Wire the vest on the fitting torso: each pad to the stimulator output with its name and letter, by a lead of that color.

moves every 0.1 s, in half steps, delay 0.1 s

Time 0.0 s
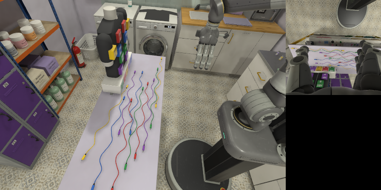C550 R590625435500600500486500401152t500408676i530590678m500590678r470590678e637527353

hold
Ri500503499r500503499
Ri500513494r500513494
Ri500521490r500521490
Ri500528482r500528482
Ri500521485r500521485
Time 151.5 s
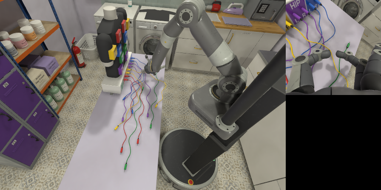C550 R523701494497571571592474530013t500481658i530623658m500517660r470624657e554561422

R554520544492546510500
R552522544492544510500
R550526543492538510500
R543528538493528508500
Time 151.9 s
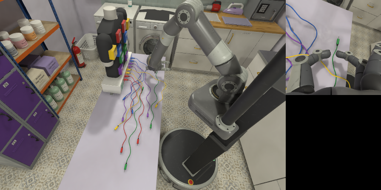C550 R535706503515576564598482497013t500481658i530623658m500517660r470624657e555565429

R525518523496516503500
hold
hold
hold
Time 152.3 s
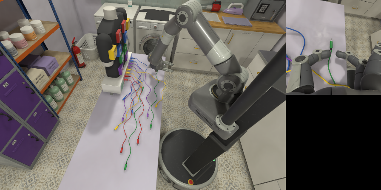C550 R541710509521578559598486484013t500481658i530623658m500517660r470624657e556568435

R504522520500498500500
R505542536500496500500
R505546534500496500500
R503534522
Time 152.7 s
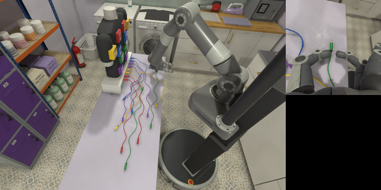C550 R542715513521578559598485485013t500481658i530623658m500517660r470624657e555572438

R504524507
R500516502
R500510500
hold
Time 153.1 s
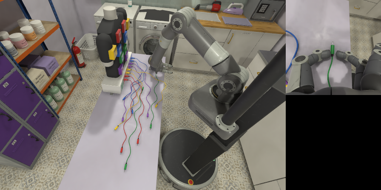C550 R542720516520578559598485486012t500481657i530623658m500517660r470624657e553577440

Rt500499501
hold
Rt500502501m500496500
Rt500503501m500495500
Rt500504501
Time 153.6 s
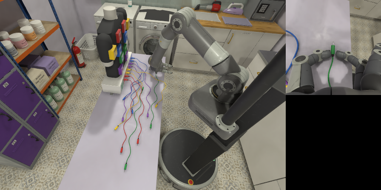C550 R542721516520578559598486486010t500482657i530623658m500516660r470624657e553577440

Rm500495500
Rt500498501m500495500
Rt500504498i500499500m500490495r500497502
Rt500510493i500496503m500481487r500493506
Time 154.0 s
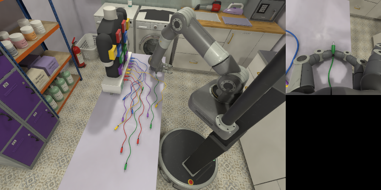C550 R542721516520578559598486486005t500484657i530623658m500512661r470624657e553577440

Rt500517489i500493506m500474480r500493506
Ri500493506r500492506
Rt500518489i500494504m500472480r500492506
R500500500i500495504r500492506
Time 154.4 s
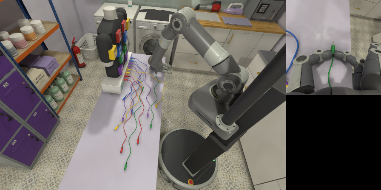C550 R542721516520578559598486486004t500484657i530614666m500512660r470616664e553577440

R499490496500498500500i500495503r500492505
R494474491502492498500i500494504r500492505
R481458475505480495500t500514491m500476483r500492505
R466452456506468491500t500511493i500492505m500481487r500492505
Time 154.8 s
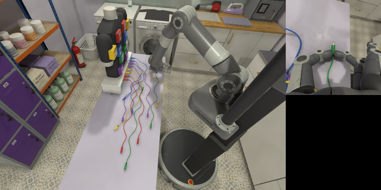C550 R541718515519578560598485489004t500485658i530608670m500512661r470607670e554575439

R455456442508460490500t500508496i500495503m500486491r500492505e498458453
R452462434508458490500t500509495i500497501m500484490r500493503
R451470431508456488500t500511494m500482488r500497501
R448474429508456488500t500513492m500479486
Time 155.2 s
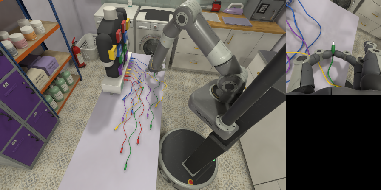C550 R531707501504573568595477519004t500485658i530601674m500512661r470597676e553566429

R446482427508456488500t500514491i500497501m500477484r500497501
R446486427508456490500t500516490i500496502m500474481r500497501
R446490427508456490500t500517489i500495502m500472479
R445492430508456490500i500496502
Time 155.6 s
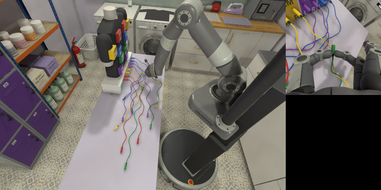C550 R518703485486569571581467548004t500485658i530599675m500512661r470595676e552562420

R443496430508456488500i500497501
R441500433508458488500i500498501
R439506435508456490500
R436508440508456490500
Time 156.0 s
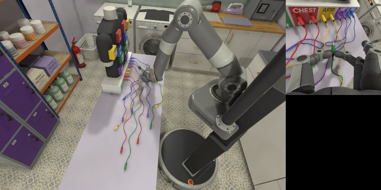C550 R505703470469567568558457569004t500485658i530595676m500512661r470594676e550561413

R434514446506456491500
R429518453506456491500
R429524464508458490500
R432526475506462491500
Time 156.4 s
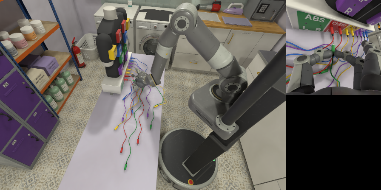C550 R492706459454566560532450580004t500485658i530595676m500512661r470594676e546564411

R444522487503474493500
R463514498502488498500
R482508500
Rt500516489i500499500m500474481
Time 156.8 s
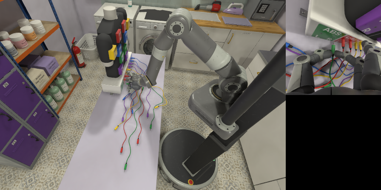C550 R479711456447567552513445583004t500485658i530595676m500512661r470594676e542569411

Rt500513492i500497501m500478485r500497501
Rt500509494i500495502m500483489r500495502
Rt500508495i500497501m500486491r500497501
Ri500500499r500500501
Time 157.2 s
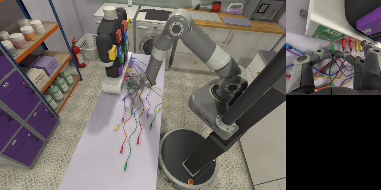C550 R478711456446566552513446583004t500485658i530591678m500512661r470591677e542570412

Ri500502499r500502499
hold
hold
R496500503i500502500m500485491r500502499
R491500504
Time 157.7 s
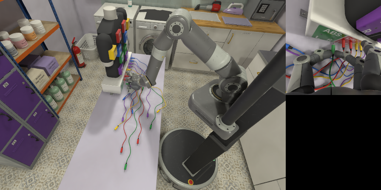C550 R478711456446566552513446583004t500485658i530593677m500512661r470592677e542570412

R491500504
R492498502
R492498502500502502500
R488500502
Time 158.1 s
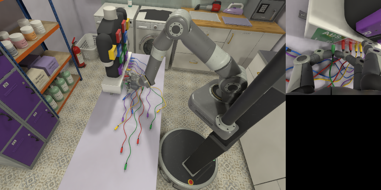C550 R477711456446566552513446583004t500485658i530595677m500512661r470594676e541570412

R488502502
hold
R496498501t500510494m500484489r500501500
R496498501t500511493m500481487
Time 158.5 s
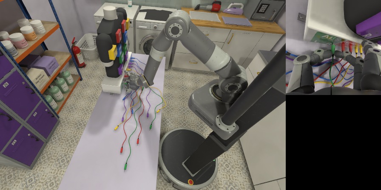C550 R475711457447566553514446583004t500485658i530595677m500512661r470594676e541571411

Rt500513492m500478485
R495498503t500515490m500475482
Rt500517489m500473480
Rt500518488m500471478
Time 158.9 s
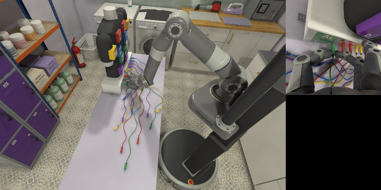C550 R475711457447566553514446583004t500485658i530595677m500512661r470595676e541571411

R495498503
R493498504
R490498502500500500500
R488498502
hold
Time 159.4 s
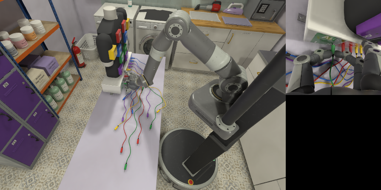C550 R474711457447566552514446583004t500485658i530595677m500512661r470595676e541571411

R495498503
hold
R498498502
hold
hold
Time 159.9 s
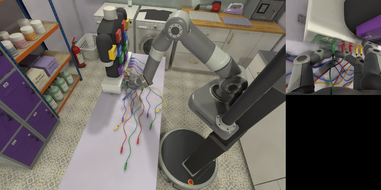C550 R474711457447566552514446583004t500485658i530595677m500512661r470595676e541571411

R500500500
hold
hold
hold
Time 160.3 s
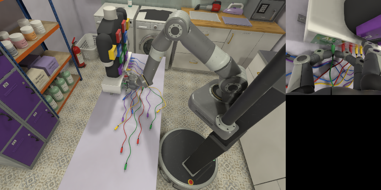C550 R474711457447566553514446583004t500485658i530595677m500512661r470595676e540571411

Rt500515490m500476483
Rt500506497m500490495
Rt500499500m500501500
Rt500498500m500502500
Rt500496500m500504500
Rt500495500m500505500
Rt500497500i500512493r500512494
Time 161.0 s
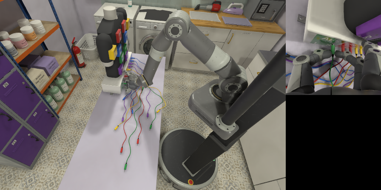C550 R474711457447566553514446583008t500482658i530595677m500514661r470595676e540571411

Ri500517491r500519489
Ri500517490r500523485
R505502503500498500500i500516489m500500499r500516489
R508506507500496500500i500512490r500512491
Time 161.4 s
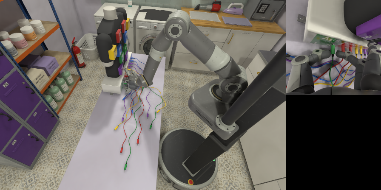C550 R474711457446566553514446583013t500480658i530611668m500517661r470614665e540571411

R510508508498496500500i500512491r500508494
R508508507498496500500
R505504503t500501500
R502502502i500501499r500501499
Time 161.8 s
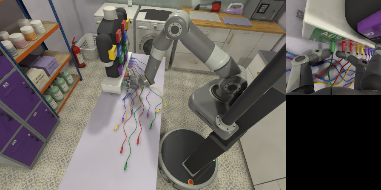C550 R476713458445567551512446584013t500480658i530624658m500517660r470624657e541572414

hold
hold
Rt500503500m500497500
Rt500505500m500495500
hold
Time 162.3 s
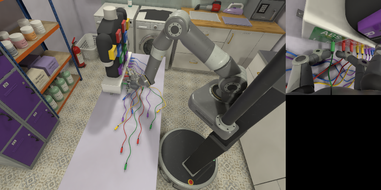C550 R476713458445567550511446584010t500482658i530624657m500516660r470625657e541572415

Rt500504500m500495500
Rt500499500m500495500
Rt500501498m500496498r500499500
Rt500508495i500495504m500487492r500495504
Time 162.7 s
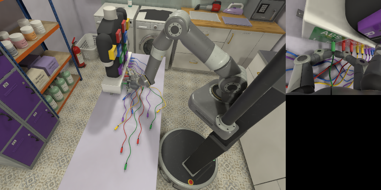C550 R476713458445567550511446584003t500485658i530624657m500512661r470625657e541572415

Rt500515491i500493506m500479485r500493506
Rt500518489i500493506m500475482r500492506
R498498500i500492506r500492506
R496496501i500492506m500474482r500492506
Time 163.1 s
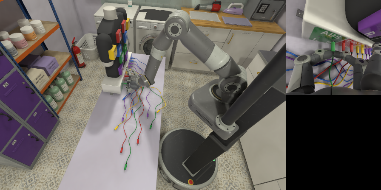C550 R476713458445567550511446584000t500486657i530618663m500510659r470617663e541572415

R490496500t500518489i500492506m500473481r500492505
R484496499502498502500i500492505r500492505
R476496501i500492505r500492505
R472496502500500502500i500492505r500492505
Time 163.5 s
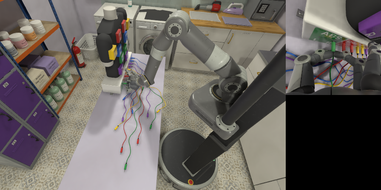C550 R475713458445567550511446583000t500487657i530608669m500509659r470608669e541572414

R470496502i500492505r500492504
R474496501i500493504r500491504
R474496501i500496502r500493504
R476496501
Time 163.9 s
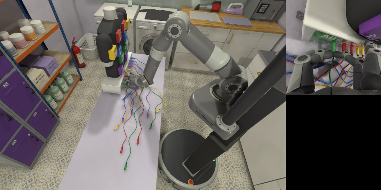C550 R474713458445567550511446583000t500487656i530600675m500510658r470598674e540573414

R488494502i500498500
R502494502
R504494501i500497501r500499500
hold
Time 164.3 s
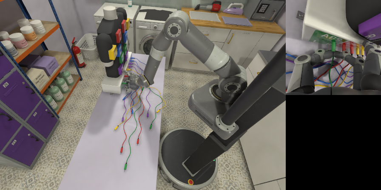C550 R474713458444566550511446583000t500487657i530597675m500509659r470595676e541573415

hold
hold
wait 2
R504494501
hold
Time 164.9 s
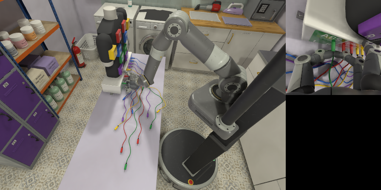C550 R474713458445566551511446583000t500487657i530595676m500509659r470595676e541572414

Rt500518488i500499500m500472480
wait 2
Rt500518489i500502500m500474481r500502499
Rt500510493i500511495m500484489r500512494
Rt500500498i500522488m500500497r500523486
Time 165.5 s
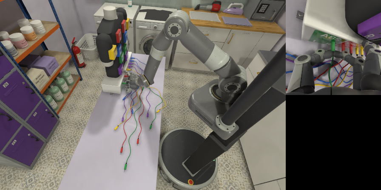C550 R474712459445566551511446583000t500487658i530595676m500509660r470595676e541572414

Rt500494500i500522486m500508500r500522486
Ri500520486m500509500r500516489
Rt500495500i500511491m500509501r500511492
Ri500509492m500504501r500507494
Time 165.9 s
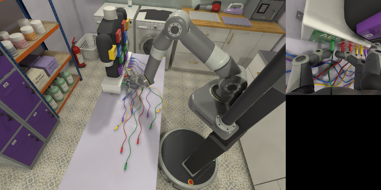C550 R475712459445566551512446583011t500482658i530618663m500516659r470619662e541572414

R500500500t500499500i500505496m500500501
R503496495m500499500r500501499
R512488487500498498500t500501500
R518480470499494494500r500503497
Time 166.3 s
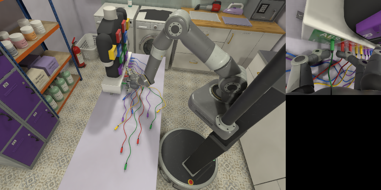C550 R475711458445566550511446583014t500480658i530624658m500517660r470621661e542571414

R521474443501490485500i500502498r500504496
R518472419503484477500i500502498
R512478399506478468500r500503497
R508484392505472466500
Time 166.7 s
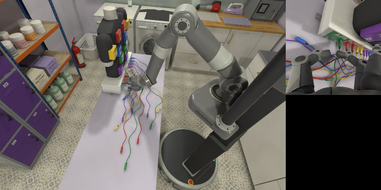C550 R479706444449572546496444583013t500481657i530623659m500517660r470621660e545563405

R506488391501470467500
R505492397498470470500i500503497r500503497
R502496410497474474500
R502498422496476478500r500503497
